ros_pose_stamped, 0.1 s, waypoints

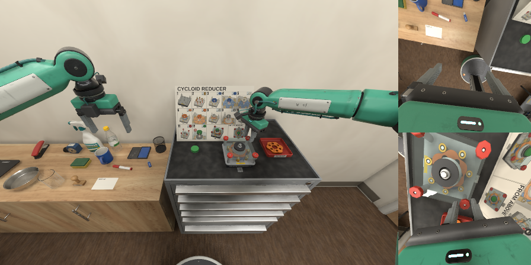R 624 -250 89, 0 1 -100, 90 44 1, 31. L 510 305 237, 0 0 -100, 0 -100 0, 110. Base. Camera 141 -1 530, 76 -1 -65, -1 -100 0
right_pose: {position: {x: 0.6241, y: -0.2505, z: 0.0888}, orientation: {x: -0.528, y: -0.849, z: -0.003, w: 0.000}}
right_gripper: {position: 0.0311}
left_pose: {position: {x: 0.5101, y: 0.3052, z: 0.2369}, orientation: {x: 1.000, y: 0.000, z: -0.001, w: 0.000}}
left_gripper: {position: 0.1100}
base: {forward: 0.0000, left: 0.0000, turn_left: 0.000}

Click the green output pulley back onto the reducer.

right_pose: {position: {x: 0.6245, y: -0.2426, z: 0.1129}, orientation: {x: -0.528, y: -0.849, z: -0.003, w: -0.001}}
left_pose: {position: {x: 0.5101, y: 0.3055, z: 0.2368}, orientation: {x: 1.000, y: 0.000, z: -0.001, w: 0.000}}
base: {forward: 0.0003, left: 0.0003, turn_left: 0.001}
